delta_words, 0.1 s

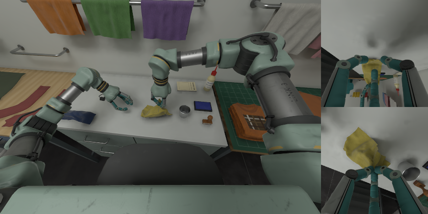R 2 446 370, 0 100 0, 99 0 -15, 1, tips 0 -9 147, 6 5 147, -7 4 147. L -196 498 407, 59 80 -6, -34 31 89, 34, tips 0 25 147, 22 -12 146, -22 -12 147. Base. Head 0 52. Camera 973, 0 79 62, 100 0 0

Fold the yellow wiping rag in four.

R right 2 up 38 near 4 tipaway 0 open 9t500516490i481488485m521488484 L open 1t500500500i500500500m499499500 B500500500
